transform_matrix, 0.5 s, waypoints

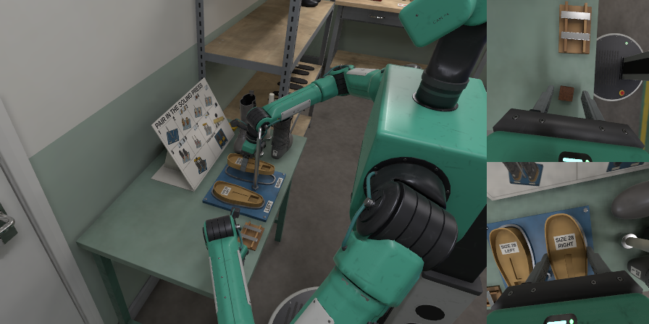R 528 -311 74, 17 0 -98, 2 -100 0, 72. L 415 109 42, -4 -29 -96, -99 13 0, 56. Base. Camera 198 667 906, 26 -73 -63, -93 -36 4
right matrix: 0.985 0.024 0.173 0.528 0.025 -1.000 0.001 -0.311 0.173 0.004 -0.985 0.074; gripper: 0.072
left matrix: -0.124 -0.992 -0.037 0.415 -0.947 0.129 -0.293 0.109 0.295 -0.001 -0.955 0.042; gripper: 0.056
base: 0.000 0.000 0.000

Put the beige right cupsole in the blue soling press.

right matrix: 0.984 0.024 0.179 0.528 0.025 -1.000 -0.001 -0.310 0.179 0.005 -0.984 0.060; gripper: 0.068
left matrix: -0.124 -0.992 -0.037 0.414 -0.947 0.129 -0.295 0.109 0.297 -0.001 -0.955 0.042
